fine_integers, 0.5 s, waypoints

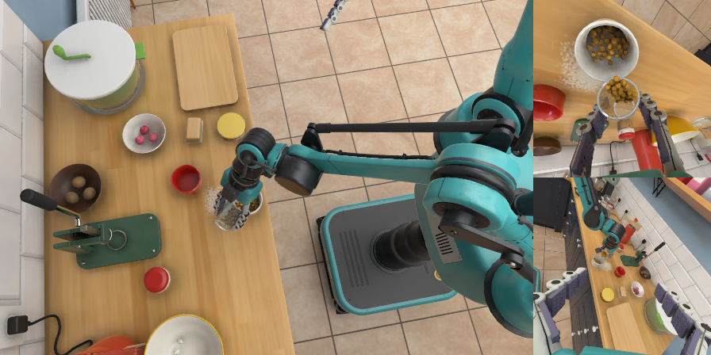R 409 -455 363, 61 67 -43, 79 -47 40, 116. L 633 -121 67, 36 33 -87, -61 79 5, 49. Camera 568 79 1015, -5 -29 -96, -98 17 0
40922,-45452,36262,-19986,-15031,-15599,11600,63267,-12065,6663,-8423,25263,2784,4916

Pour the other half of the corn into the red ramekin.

40910,-45439,36279,-19988,-15050,-15602,11600,68764,-15359,9311,-9290,27588,-574,4023
